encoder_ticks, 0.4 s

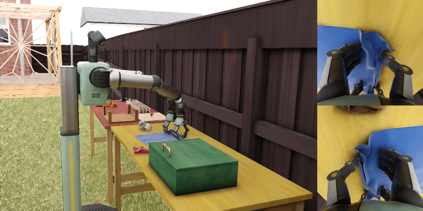R joints 87 -4 -130 40 -60 28 -41, 668 -76 19, -1 0 -100, -100 -6 1, 48, tips 0 -38 145, 23 28 147, 0 28 147, -23 28 147. L joints 88 -2 -127 45 -62 24 -33, 653 74 19, -2 1 -100, 100 7 -2, 47, tips 0 35 144, 23 -29 147, 0 -29 146, -23 -30 146. Torso joints 776. Base. Camera -209 -2018 634, 33 93 -18, 94 -34 1
3042,2001,564,2498,1367,2365,1583,48,0,-38,145,23,28,147,0,28,147,-23,28,147,3047,2027,605,2554,1345,2323,1672,47,0,35,144,23,-29,147,0,-29,146,-23,-30,146,776,0,0,2048

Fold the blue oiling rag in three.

3066,2012,582,2536,1352,2355,1587,50,0,-35,145,23,33,147,0,33,147,-23,33,147,3071,2037,620,2584,1330,2319,1677,41,0,32,144,23,-26,147,0,-26,146,-23,-27,146,776,0,0,2048
